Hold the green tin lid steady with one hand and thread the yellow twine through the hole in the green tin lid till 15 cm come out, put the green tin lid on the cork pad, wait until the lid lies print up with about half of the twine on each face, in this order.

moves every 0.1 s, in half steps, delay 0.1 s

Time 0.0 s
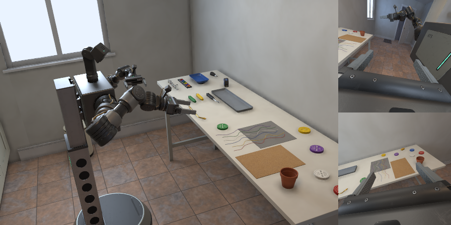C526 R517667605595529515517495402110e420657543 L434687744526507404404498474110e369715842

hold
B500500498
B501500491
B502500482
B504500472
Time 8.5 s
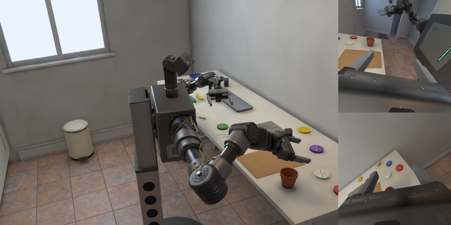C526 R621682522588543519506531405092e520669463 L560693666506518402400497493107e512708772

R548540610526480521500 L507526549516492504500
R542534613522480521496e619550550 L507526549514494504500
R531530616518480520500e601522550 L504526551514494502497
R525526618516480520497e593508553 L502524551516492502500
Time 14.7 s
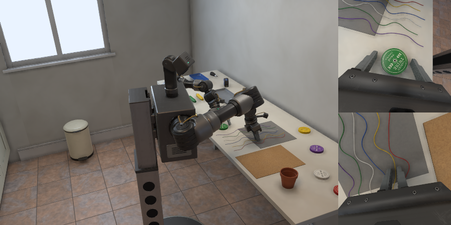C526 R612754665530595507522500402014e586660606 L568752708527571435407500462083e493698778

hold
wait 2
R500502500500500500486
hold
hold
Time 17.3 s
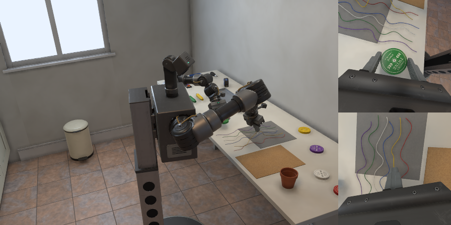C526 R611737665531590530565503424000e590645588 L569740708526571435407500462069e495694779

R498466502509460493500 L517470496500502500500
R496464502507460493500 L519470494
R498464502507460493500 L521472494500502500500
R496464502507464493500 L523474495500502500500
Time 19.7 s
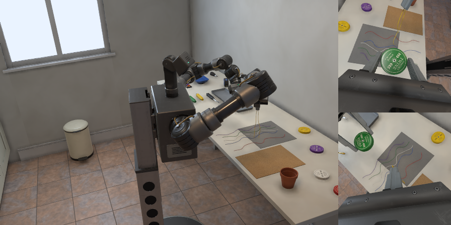C526 R610703666517583553595500469000e587628569 L599710701522570432405500470069e530679771

R498486500 L514488485
R500486500 L512490483e517484492
R500484498e492486499 L510492483e513482493
R500480498 L508494481e509484495
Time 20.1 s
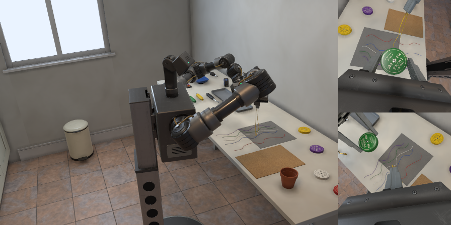C526 R610700666517583553595500469000e586626569 L602708698521571432405500470069e533676770

R498478498 L506500483
R500462502 L506494481
R498458500 L504498480
R500444500 L506496481
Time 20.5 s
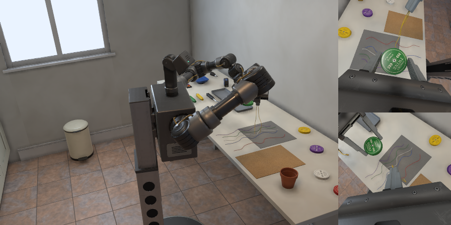C526 R610695666517583553595500469000e584623569 L603707694522570432405500470069e536675769

R500430500 L506496481500502500500
R498420500 L506496481
R498412500 L504498480
R500404500 L504498480
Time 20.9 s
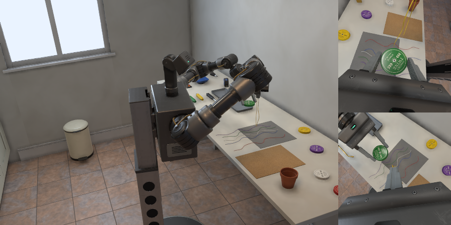C526 R610681666517583553595500469000e579616568 L605707691521571432404500470069e539675767

R500400502 L504496480
R500402500e455462509 L506496481
R500408500 L506496483
R500416500 L506498483
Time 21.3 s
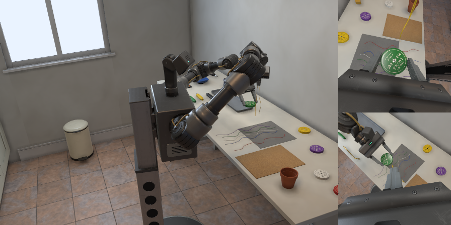C526 R610662666517583553595500470000e571609570 L606706687521571432404500470069e541676765

R498426500 L504496484
R498442500 L504498486
R500456500 L503498488
R500470500 L503498488
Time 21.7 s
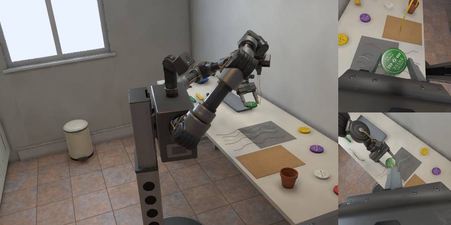C526 R610649666517583553595500470000e565604573 L607706684521570432404500470069e543676764

R500480500 L503500490
R500488498
L500500496
hold
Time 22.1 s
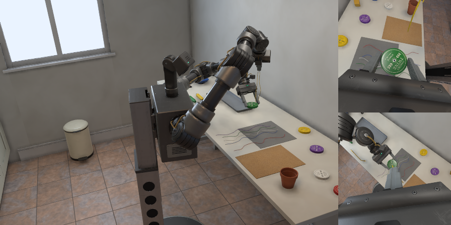C526 R610645666517583553595500470000e564603573 L607706683521570432404500470069e544676763

R500500500
hold
hold
R500500500
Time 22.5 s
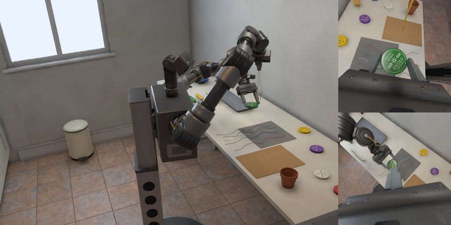C526 R610645666517583553595500470000e564603574 L607706682521570432404500470069e544676763

hold
hold
hold
hold
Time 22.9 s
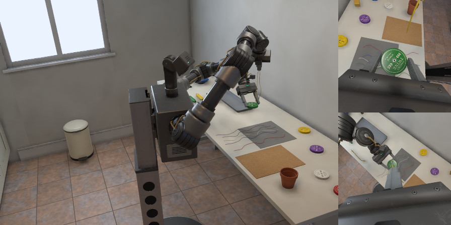C526 R610645666517583553595500470000e564604574 L607706683521570432404500470069e544676763

hold
hold
hold
hold
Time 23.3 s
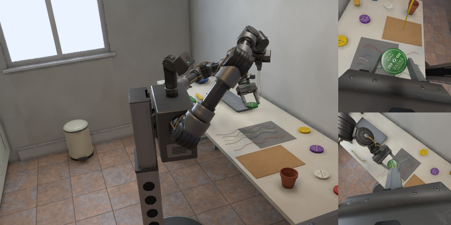C526 R610645666517583553595500470000e564604574 L607706683521570432404500470069e544676763

hold
hold
hold
hold
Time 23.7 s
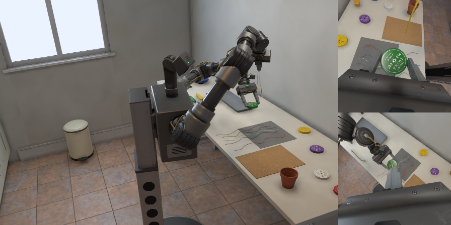C526 R610645666517583553595500470000e564604574 L607706683521570432404500470069e544676763

hold
hold
hold
hold
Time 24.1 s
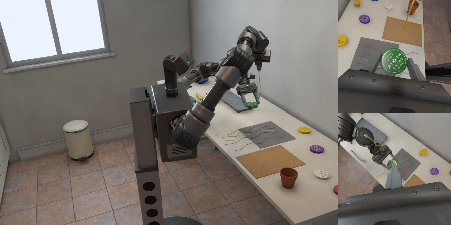C526 R610645666517583553595500470000e564604574 L607706683521570432404500470069e544676763

hold
hold
hold
hold
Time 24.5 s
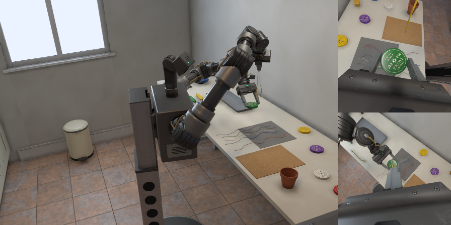C526 R610645666517583553595500470000e564604574 L607706683521570432404500470069e544676763

hold
hold
hold
hold
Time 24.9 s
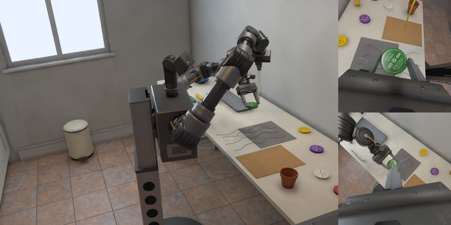C526 R610645666517583553595500470000e564604574 L607706683521570432404500470069e544676763

hold
hold
hold
hold
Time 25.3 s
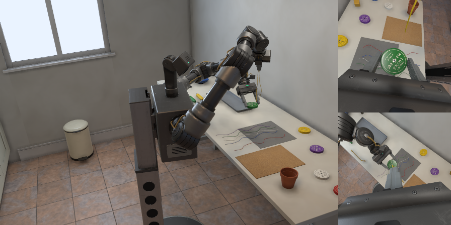C526 R610645666517583553595500470000e564604574 L607706683521570432404500470069e544676763

hold
hold
hold
hold
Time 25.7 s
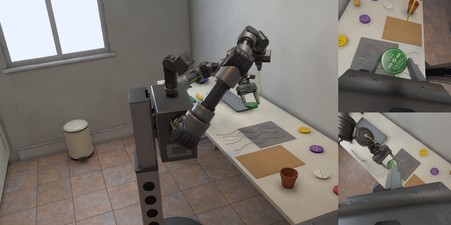C526 R610645666517583553595500470000e564604574 L607706683521570432404500470069e544676763

hold
hold
hold
hold
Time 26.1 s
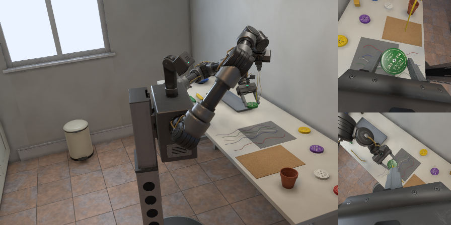C526 R610645666517583553595500470000e564604574 L607706683521570432404500470069e544676763

hold
hold
hold
hold
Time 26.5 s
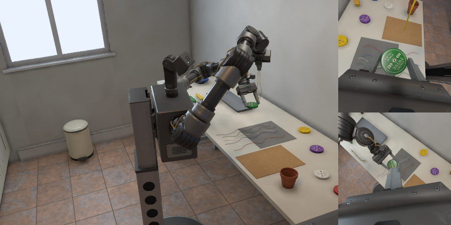C526 R610645666517583553595500470000e564604574 L607706683521570432404500470069e544676763

hold
hold
hold
hold
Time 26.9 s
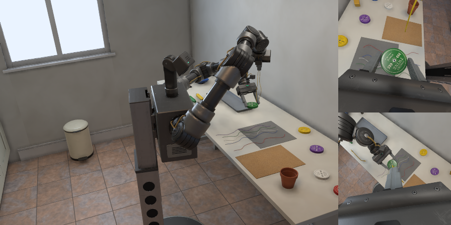C526 R610645666517583553595500470000e564604574 L607706683521570432404500470069e544676763

hold
hold
hold
hold
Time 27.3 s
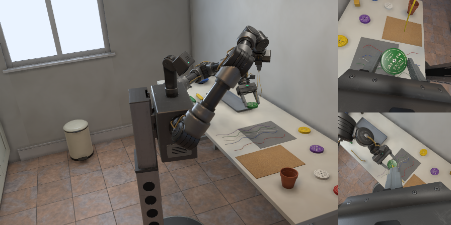C526 R610645666517583553595500470000e564604574 L607706683521570432404500470069e544676763

hold
L501498492
L500496482
L498494466
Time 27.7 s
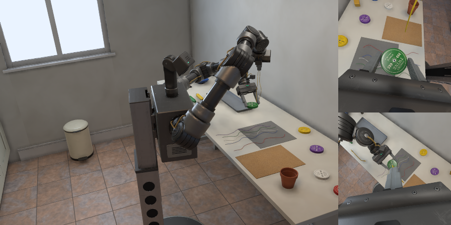C526 R610645666517583553595500470000e564604574 L607705682521570432404500470069e545676763

L497492455
L498492447
L497492451
L499492460
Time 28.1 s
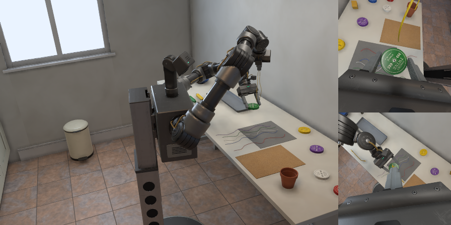C526 R610645666517583553595500470000e564604574 L607704673521571432404500470069e550675759

L499494474
L500496486
hold
hold
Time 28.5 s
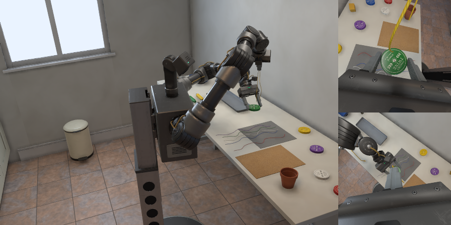C526 R610645666517583553595500470000e564603574 L607703669521571432404500470069e552675757

hold
hold
hold
hold
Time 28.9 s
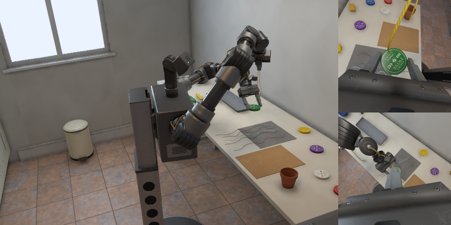C526 R610645666517583553595500470000e564604574 L607703669521570432404500470069e552675757

L498500500
hold
hold
hold
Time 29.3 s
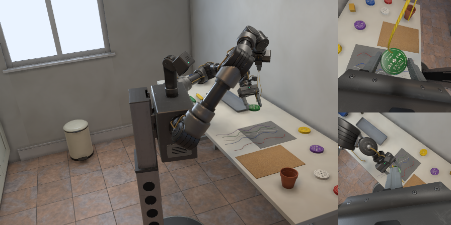C526 R610645666517583553595500470000e564604574 L607703669521570432404500470069e552675757

hold
hold
hold
hold
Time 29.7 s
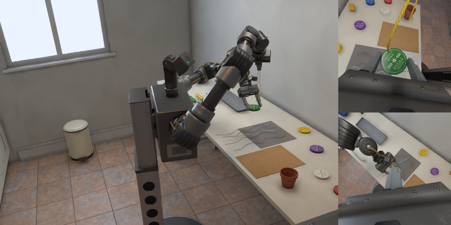C526 R610645666517583553595500470000e564604574 L607703669521571432404500470069e552675757

hold
hold
hold
hold
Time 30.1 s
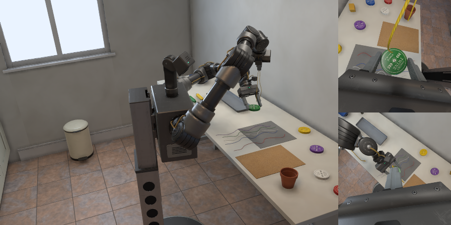C526 R610645666517583553595500470000e564604574 L607703669521571432404500470069e552675757

hold
hold
hold
hold
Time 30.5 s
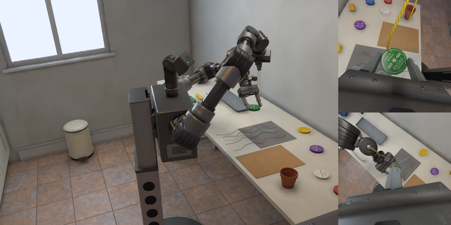C526 R610645666517583553595500470000e564604574 L607703669521570432404500470069e552675757

hold
hold
hold
hold
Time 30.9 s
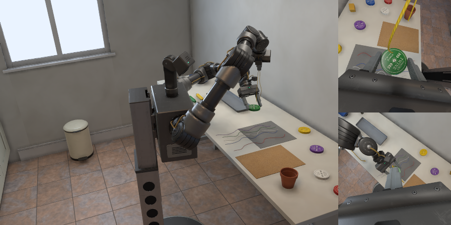C526 R610645666517583553595500470000e564604574 L607703669521570432404500470069e552675757

hold
hold
hold
hold
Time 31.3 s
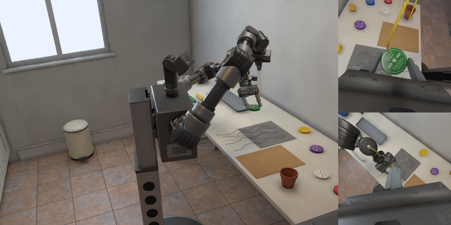C526 R610645666517583553595500470000e564604574 L607703669521570432404500470069e552675757

hold
hold
hold
hold
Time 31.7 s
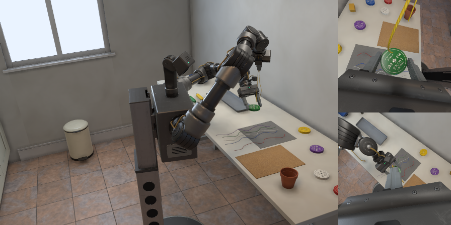C526 R610645666517583553595500470000e564604574 L607703669521570432404500470069e552675757

hold
hold
hold
hold
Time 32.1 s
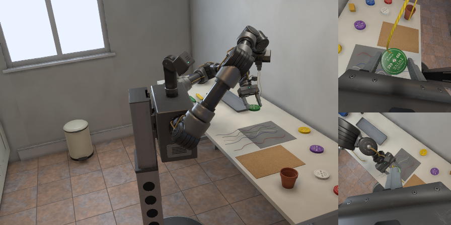C526 R610645666517583553595500470000e564604574 L607703669521570432404500470069e552675757

hold
hold
hold
hold
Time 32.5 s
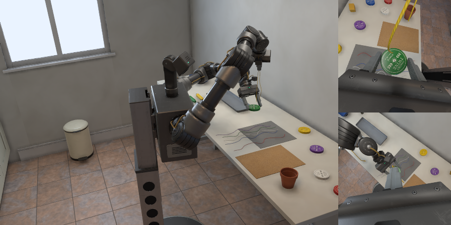C526 R610645666517583553595500470000e564604574 L607703669521571432404500470069e552675757

hold
hold
hold
hold
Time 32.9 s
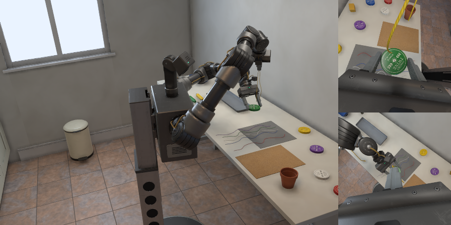C526 R610645666517583553595500470000e564604574 L607703669521570432404500470069e552675757

hold
hold
hold
hold
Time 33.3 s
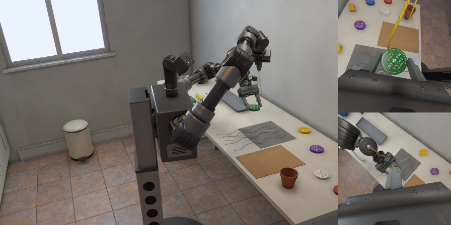C526 R610645666517583553595500470000e564604574 L607703669521570432404500470069e552675757

L502498498
L504494498
L506486497
L509482495
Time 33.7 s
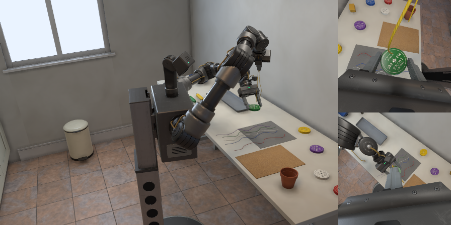C526 R610645666517583553595500470000e564604574 L607703669521570432404500470069e552674757

L509478493
L509480493
L509484495
L506490497
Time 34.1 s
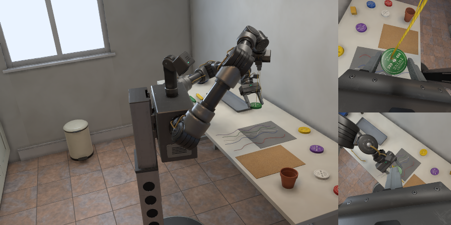C526 R610645666517583553595500470000e564604574 L609699667521571432404500470069e554672755

L504494498
hold
hold
hold
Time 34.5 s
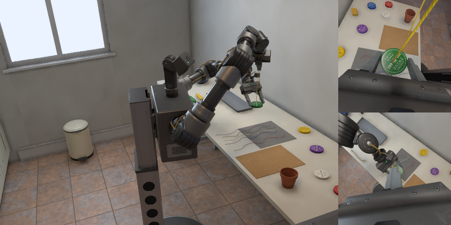C526 R610645666517583553595500470000e564604574 L610698667521571432404500470069e554671755

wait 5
L498498500
L498496500
L498494500
L498492500
L500490502
L500486502
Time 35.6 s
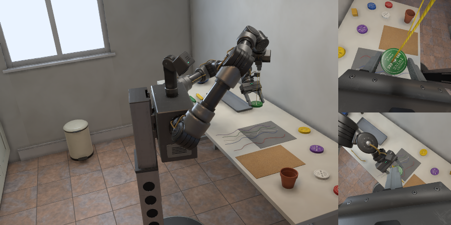C526 R610645666517583553595500470000e564604574 L609697667521570432404500470069e554670755

L500486502
L500488502
L500492502
L500494502
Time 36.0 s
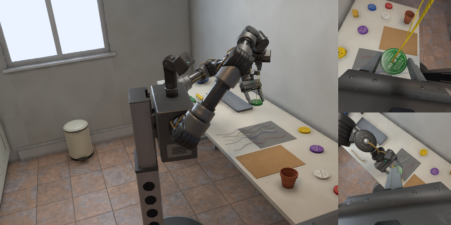C526 R610645666517583553595500470000e564604574 L609694668521570432404500470069e554669755

hold
hold
hold
R500502500
R500506500
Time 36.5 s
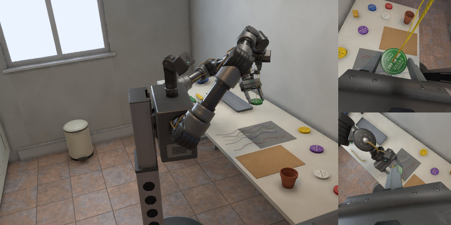C526 R610645666517583553595500470000e564604574 L609694668521570432404500470069e554669755

R500512500502500500500
R500516500
R500522500502500498500
R498524502502500498500
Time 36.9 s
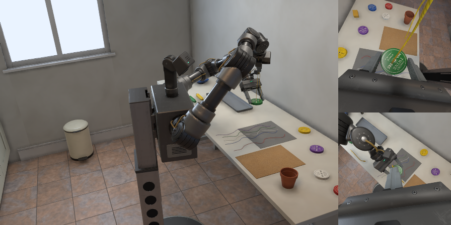C526 R610648666517582554595500470000e566605572 L609694668521570432404500470069e554669755

R498526502 L500498500
R498524502502500500500
R500518500
R500512500
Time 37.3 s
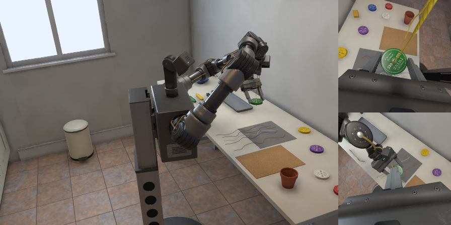C526 R610653666517582555595500469000e569607570 L609694668521570432404500470069e554669755

hold
R498502500
hold
hold
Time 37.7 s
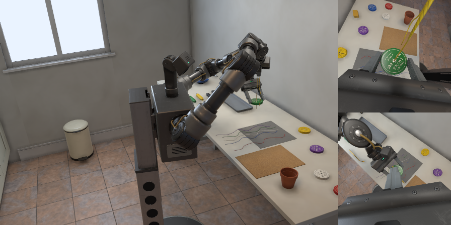C526 R610654666517582555595500470000e569607570 L609694668521570432404500470069e554669755

hold
hold
R500500500
hold
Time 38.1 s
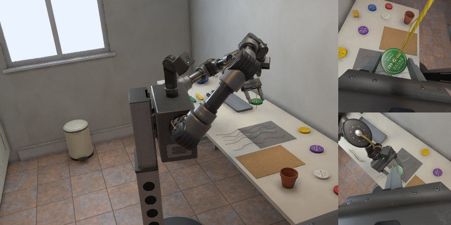C526 R610654666517582555595500470000e569607570 L609694668521571432404500470069e554669755

hold
hold
R500504500
R500508500
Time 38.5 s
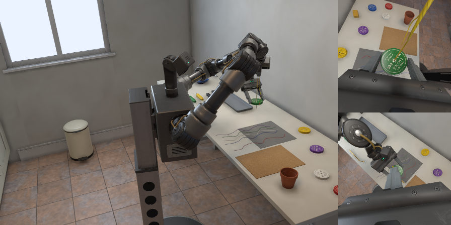C526 R610654666517582555595500470000e569607570 L609694668521571432404500470069e554669755

R500514500
R498520500
R498528502
R500534502502500498500
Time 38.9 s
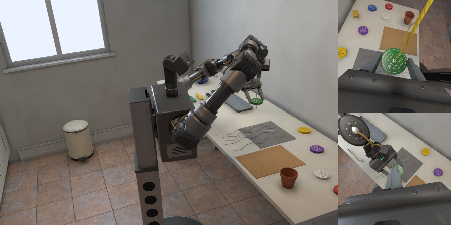C526 R610658667517582555595500470000e571608569 L609694668521570432404500470069e554669755

R500540502504500498500
R500542502506500499500
R500544502
R500544502504500498500
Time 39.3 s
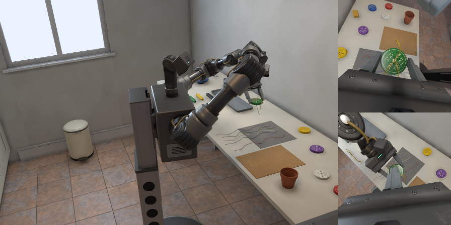C526 R609666667518580557595500470000e575612567 L609694668521571432404500470069e554669755

R498544502504500498500
R498544502506500499500
R498544502506500499500
R500544502504500498500
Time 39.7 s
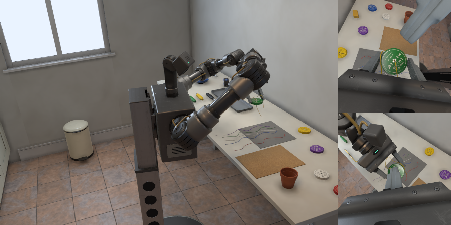C526 R609674668519578560595501469000e580617565 L609694668521570432404500470069e554669755

R500544502502500498500e512518499
R500544504e512518499 Le498492502
R498542504e514518502
R498538502e514518502
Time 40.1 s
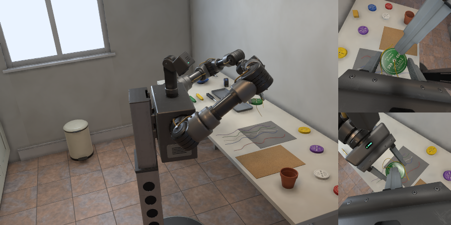C526 R609683668519577561595500469000e582621565 L609693668521571432404500470069e554668755

R498530500e510514501
R500522500e506510501
hold
R500504500
